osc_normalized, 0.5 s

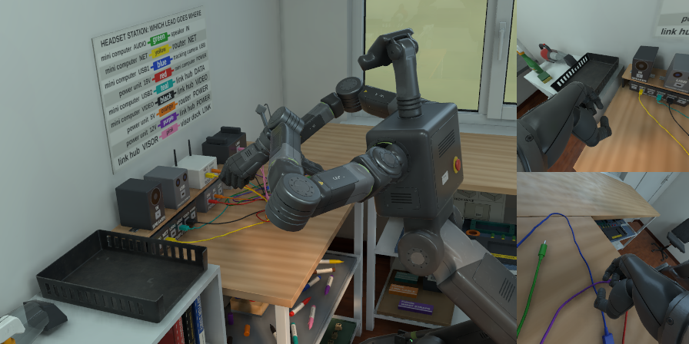R 459 -193 25, 9 -11 -99, -75 -66 0, 7, tips 17 31 106, 18 63 107, 6 44 74, -10 40 66, -22 39 59. L 401 336 268, 35 -22 -91, -53 -85 0, 7, tips 17 -31 107, 18 -62 108, 6 -43 74, -10 -40 66, -22 -39 60. Base. Camera -467 1540 907, 51 -77 -38, -84 -53 -6

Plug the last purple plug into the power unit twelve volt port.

[0.107, -0.008, 0.004, -0.056, -0.082, 0.523, 0.85, 0.000, 0.000, 0.000, 0.000, 0.000, 0.000, 0.000, 0.000, 0.000, 0.000, 0.000, 0.000, 0.000, 0.000, 0.000, 0.000, 0.000, 0.000, 0.000, 0.000, 0.000, 0.87, 0.000, 0.000, 0.000, 0.000, 0.000, 0.000, 0.000, 0.000, 0.000, 0.000, 0.000, 0.000, 0.000, 0.000, 0.000, 0.000, 0.000, 0.000]
